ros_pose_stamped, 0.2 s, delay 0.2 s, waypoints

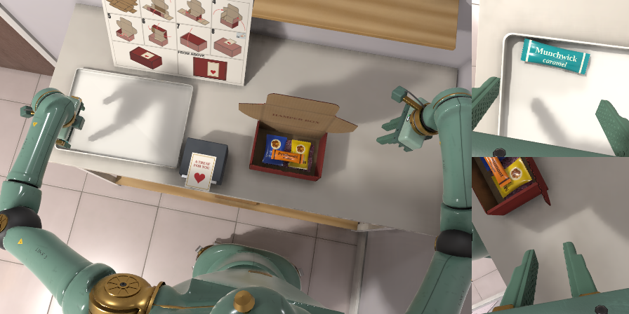R 549 -234 1012, -1 30 -95, 97 -24 -8, 29. L 433 605 874, 3 21 -98, 100 -6 2, 107. Base. Camera 217 68 1923, 21 5 -98, 21 -98 -1
right_pose: {position: {x: 0.5489, y: -0.2342, z: 1.0124}, orientation: {x: -0.781, y: -0.606, z: -0.089, w: 0.122}}
right_gripper: {position: 0.0294}
left_pose: {position: {x: 0.4328, y: 0.6053, z: 0.8742}, orientation: {x: -0.724, y: -0.681, z: -0.085, w: 0.066}}
left_gripper: {position: 0.1071}
base: {forward: 0.0000, left: 0.0000, turn_left: 0.000}

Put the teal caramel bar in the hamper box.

right_pose: {position: {x: 0.5494, y: -0.2341, z: 1.0124}, orientation: {x: -0.781, y: -0.605, z: -0.090, w: 0.123}}
left_pose: {position: {x: 0.4352, y: 0.6417, z: 0.8392}, orientation: {x: -0.728, y: -0.677, z: -0.084, w: 0.065}}
left_gripper: {position: 0.1001}
base: {forward: 0.0002, left: 0.0000, turn_left: 0.000}
